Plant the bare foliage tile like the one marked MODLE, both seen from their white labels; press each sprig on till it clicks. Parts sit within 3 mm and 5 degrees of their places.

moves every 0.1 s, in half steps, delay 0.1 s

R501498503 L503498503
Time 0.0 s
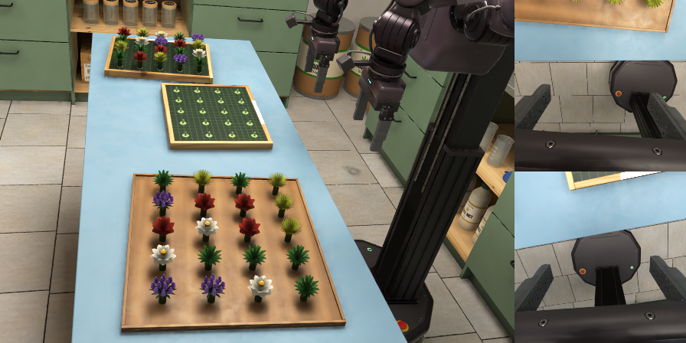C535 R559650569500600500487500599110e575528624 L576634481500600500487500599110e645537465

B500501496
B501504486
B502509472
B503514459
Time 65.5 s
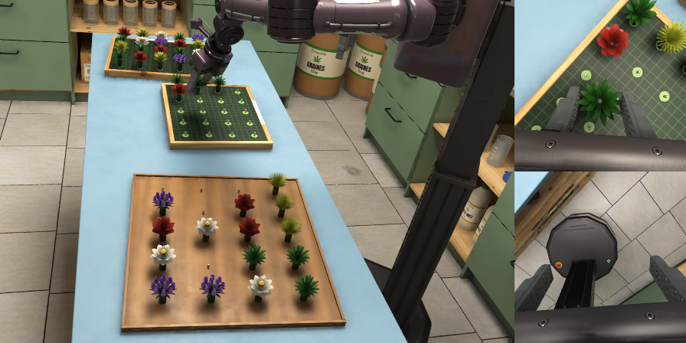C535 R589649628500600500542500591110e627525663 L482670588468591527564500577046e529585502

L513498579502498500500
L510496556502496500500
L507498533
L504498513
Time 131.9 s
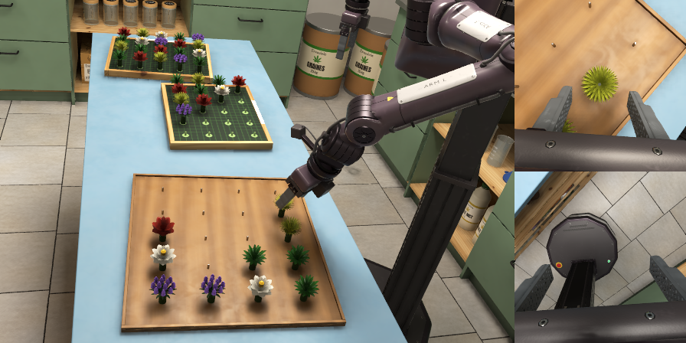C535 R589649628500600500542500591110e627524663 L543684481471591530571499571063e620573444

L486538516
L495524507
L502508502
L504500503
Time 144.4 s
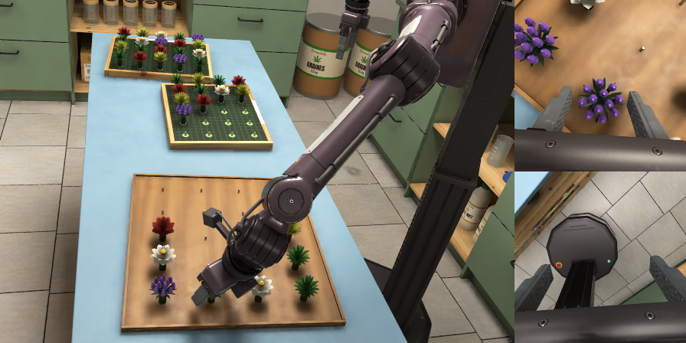C535 R589649627500600500542500591110e627525663 L506690415471591530571500570063e573584448

hold
hold
hold
L504496503
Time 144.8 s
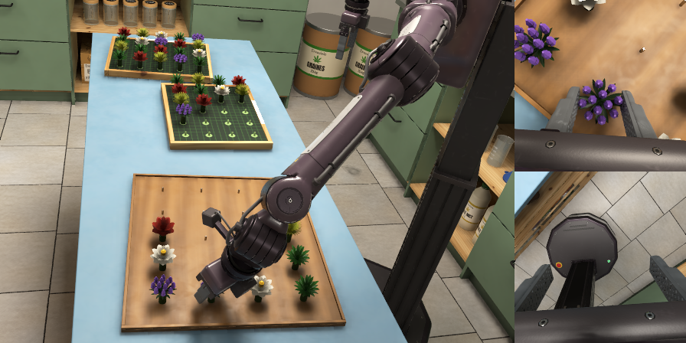C535 R589649627500600500542500591110e627525663 L506690415471591530571500570046e573584448

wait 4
L504494503
hold
L506494503
hold
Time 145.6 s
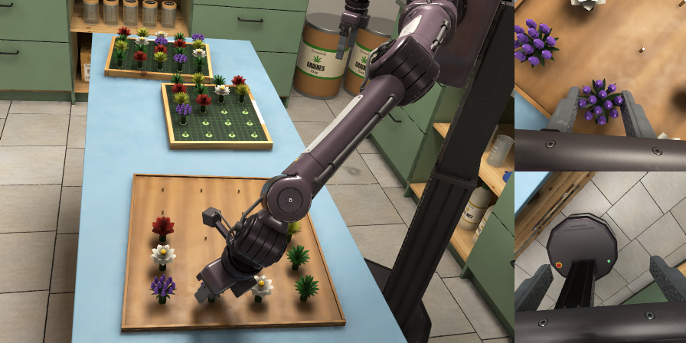C535 R589649627500600500542500591110e627525663 L506690415470591530571500570046e573584447

hold
L504480503
L503458505
L505432509e524476491
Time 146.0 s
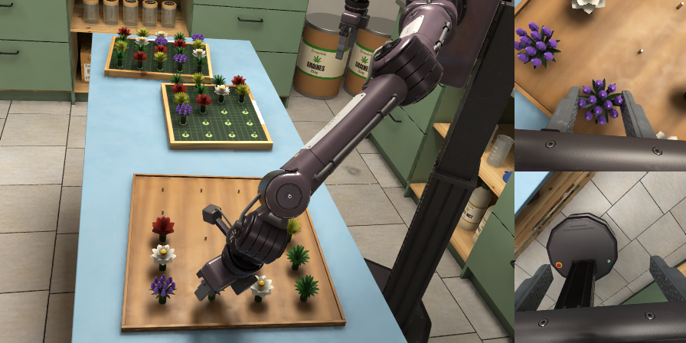C535 R589649627500600500542500591110e627525663 L505686415470591530571500570046e576582446

L505414519e530466486
L504424553502498500500
L501448587502498500500
L499472605
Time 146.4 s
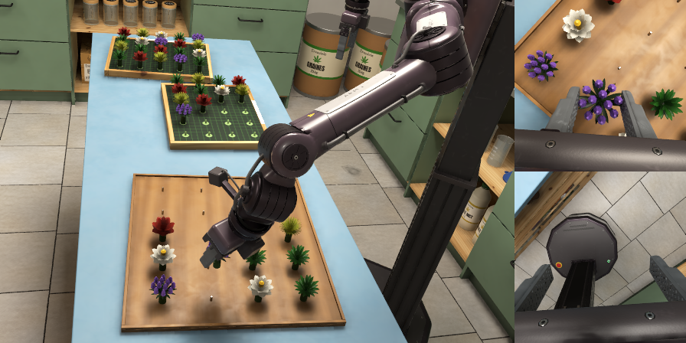C535 R589649627500600500542500591110e627524663 L506671426470591529570501571046e587575443

L500490611
L500498611500498500500
L500500609
L500498611502498500500
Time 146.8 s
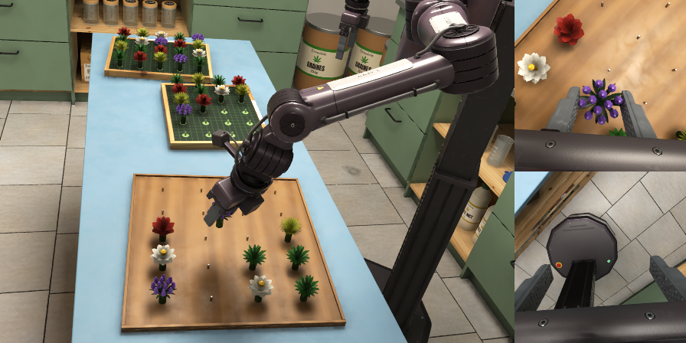C535 R589649628500600500542500591110e627524663 L505670451470591529570501572046e594574442

L502498611502498500500
L502498611500498500500
L500498611500498500500e482512501
L500498609e475516502
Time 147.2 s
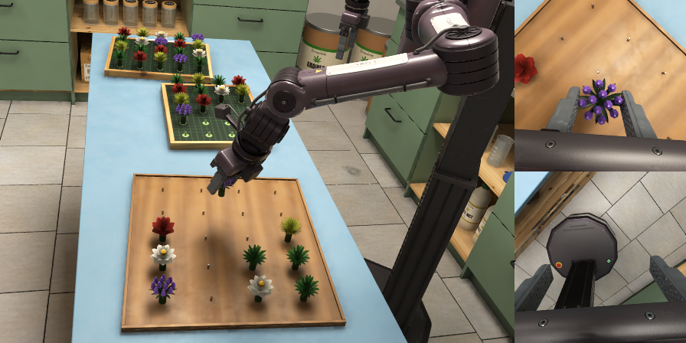C535 R589649628500600500542500591110e627524663 L505670476469591528568500573046e593575442

L502498611502498500500e467516505
L500498611
L500498611500498500500
L502498611
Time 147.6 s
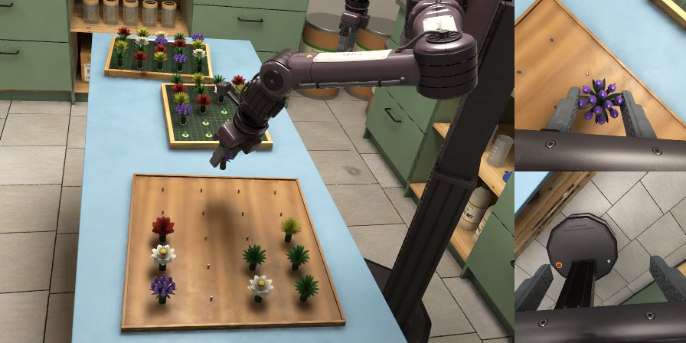C535 R589649627500600500542500591110e627524663 L504670500469591528567500574046e584578444

L502498609500498502500
L502500609
L502498611500498500500
L500498611
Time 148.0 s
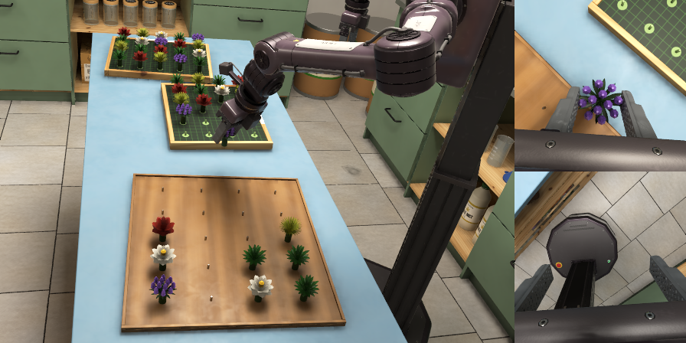C535 R589649627500600500542500591110e627524663 L504670525468591528566500575046e568582450

L502498609500498500500
L502498609e415518566
L502498611e416516575
L500496611500498502500e421516585
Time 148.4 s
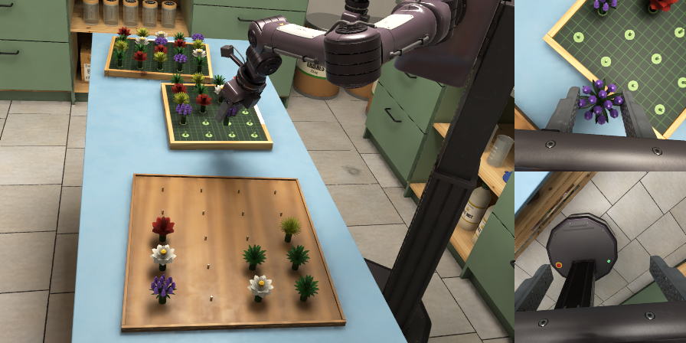C535 R589649628500600500542500591110e627524663 L503670550468591527565500576046e550586463

L502498609e428516591
L502498609500498500500e435514600
L500498607e444512603
L502498599500498500500e456510595
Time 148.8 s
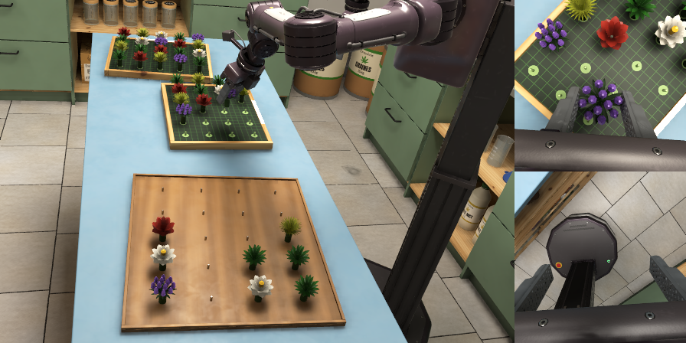C535 R589649628500600500542500591110e627524663 L503670575468591527564500577046e535589484

L502498583e469510584
L503498559502498502500e481504560
L503496537502498502500e490504541
L502496516500498500500
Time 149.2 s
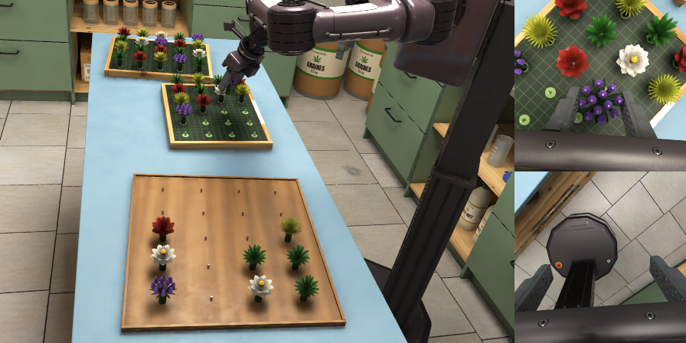C535 R589650628500600500542500591110e627524663 L503670589467591526562500578046e531590498

hold
hold
hold
hold
hold
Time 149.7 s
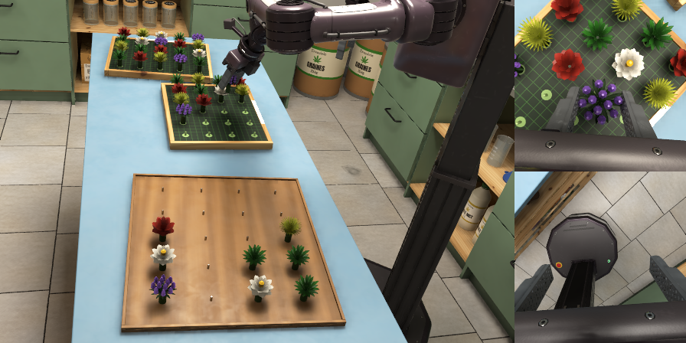C535 R589649628500600500542500591110e627524663 L503670589467591526562500578046e531590499

L502500498
L501502496
hold
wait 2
L502524502
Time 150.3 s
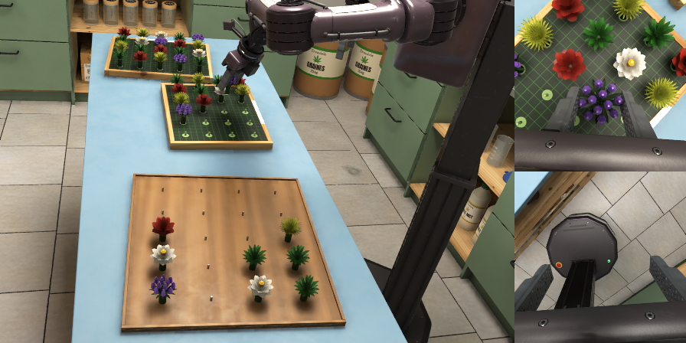C535 R589649628500600500542500591110e627524663 L503671589467591526562500578046e531590499

L500550502
L500554502
L502546500
L502536498
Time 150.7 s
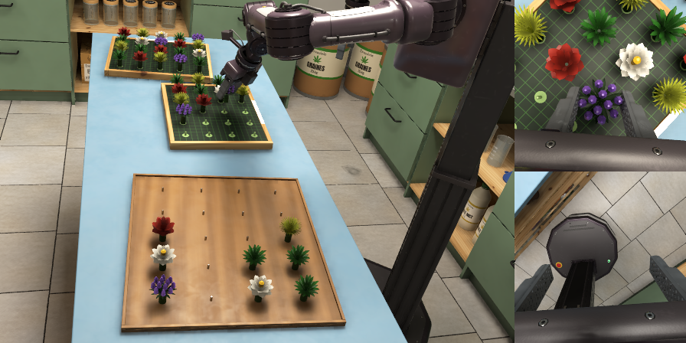C535 R589649628500600500542500591110e627524663 L502681590467591526562500578046e531596500

L504530499
L502526498
L504528499e499504510
L504526499e501508510
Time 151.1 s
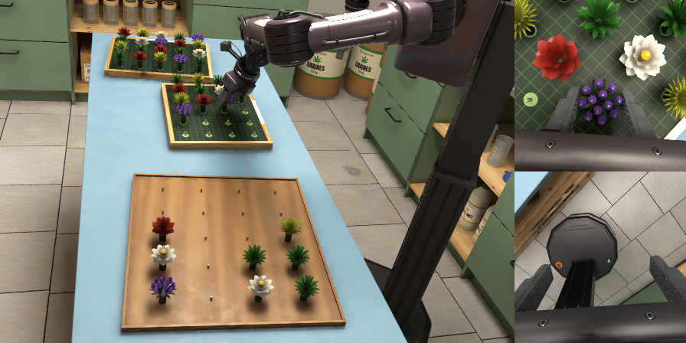C535 R589649628500600500542500591110e627524663 L502687590466591526562500579046e531597501

L505532497e503516510
L505534497e501512506
L505532497
L505512497
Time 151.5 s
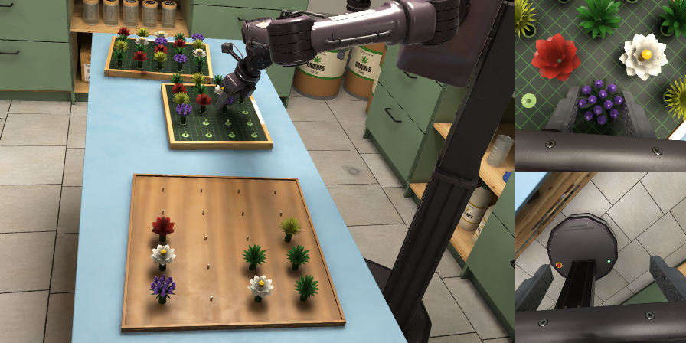C535 R590649627500600500542500591110e626525663 L502687590464590527562501579046e531598501

L505494497
L505488497
hold
hold
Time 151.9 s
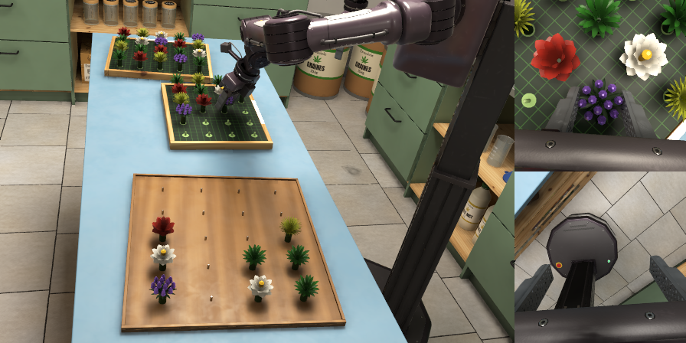C535 R588650628501600500542500591110e627524663 L502687590467591525562501578046e531597501

hold
L504488499502500500513
hold
hold
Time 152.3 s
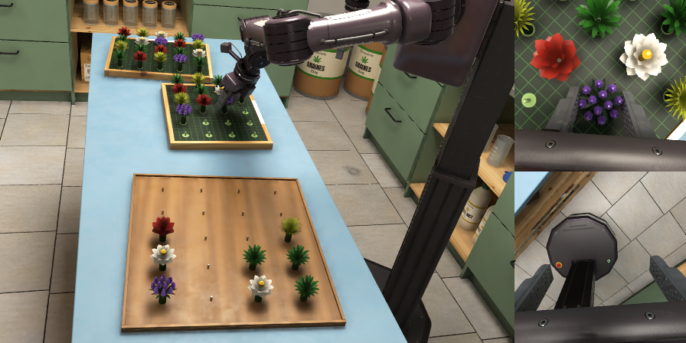C535 R589649628500600500542500591110e627524663 L502687590467591526562501578046e531597501

hold
hold
hold
L500498500
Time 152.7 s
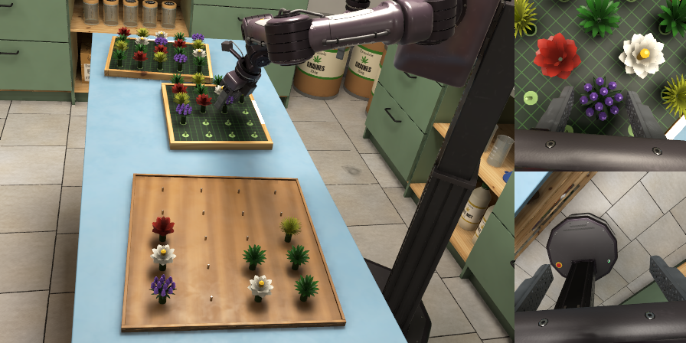C535 R589649628500600500542500591110e627524663 L503686589466590526562500579059e531597500

L500486500
L502468498
L506448487
L509440467
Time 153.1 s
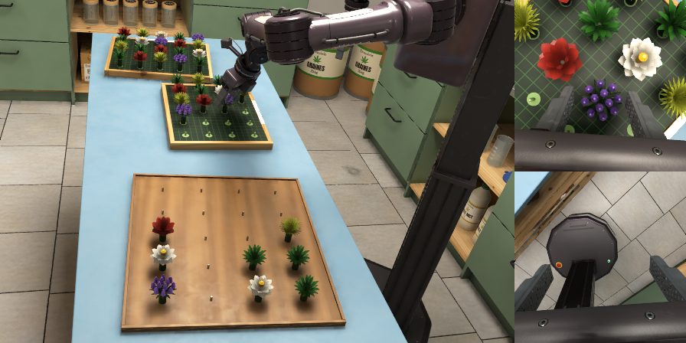C535 R589650628500600500542500591110e627524663 L502681589467590526562500578059e531594498

L514458435
L518482408500502500504e529478413
L520496394
L520498394500502500500
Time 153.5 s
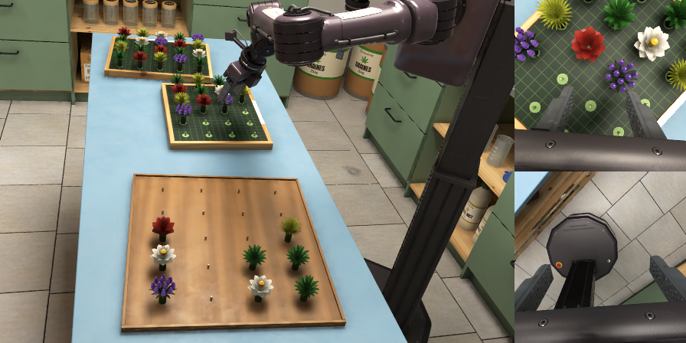C535 R589649628500600500542500591110e627524663 L505673573467590527563500578059e538590480

L521500396
L521500396498502498500
L521500396498504498500
L519498398
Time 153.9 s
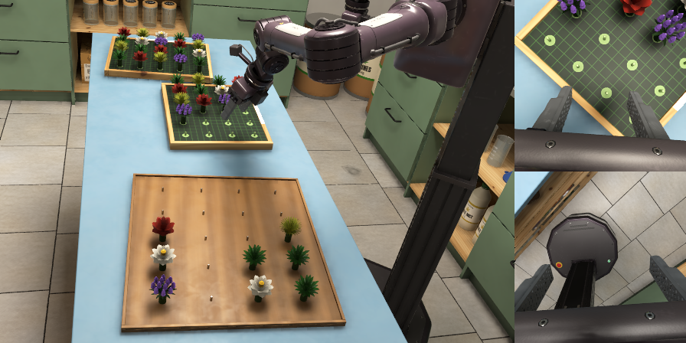C535 R589649627500600500542500591110e627524663 L510673549468591527564500577063e554586460

L521500396500502500500
L521500396
L521500396500502500500
L521498396
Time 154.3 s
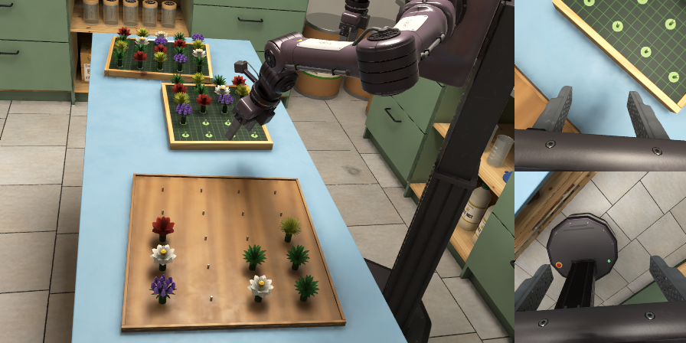C535 R589649627500600500542500591110e627524663 L514674526468591527565500576063e575580447

L521498396500502500500e591478471
L519498398
L519500398500502500500
L521500396500504500500
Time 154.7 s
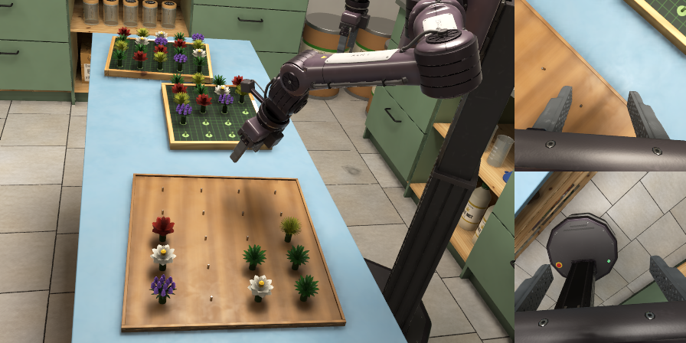C535 R589649627500600500542500591110e627524663 L518673502469591528566500575063e594574442

L521498396
L521498396
L521500396500502500500e542488502
L521500398
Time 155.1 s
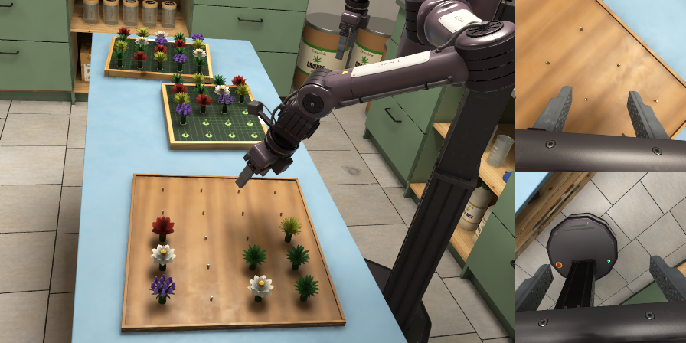C535 R589649627500600500542500591110e627525663 L522673478469591529568500574063e606570442

L521498396500502500500
L521500396
L519506398498502500500
L519510400
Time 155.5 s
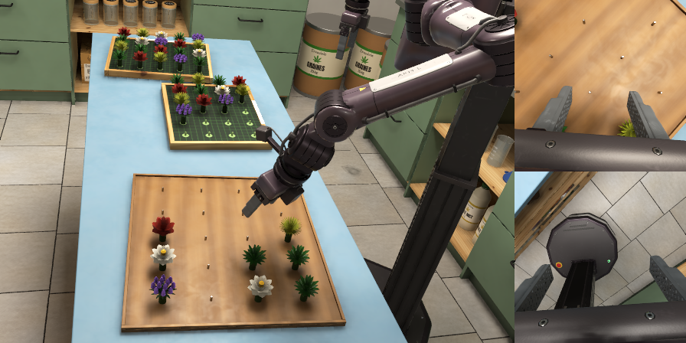C535 R589649627500600500542500591110e627525663 L526674455470591530569500572063e609567443

L519514412500502500500
L517516428
L512514447500502502500
L509508467
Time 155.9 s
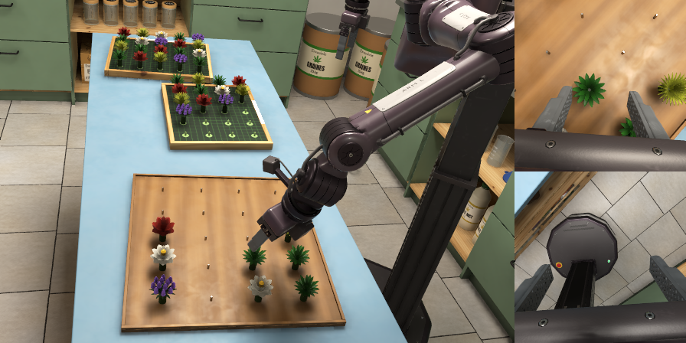C535 R589649627500600500542500591110e627525663 L530678436470591530570500571063e606567442

L504502486
L503498496498500500500
hold
hold
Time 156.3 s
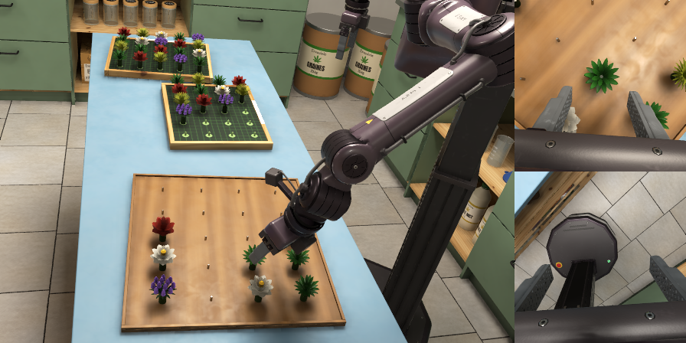C535 R589649628500600500542500591110e627525663 L530678433470591530571500571063e605568442

hold
hold
L504498503
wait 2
L502498502
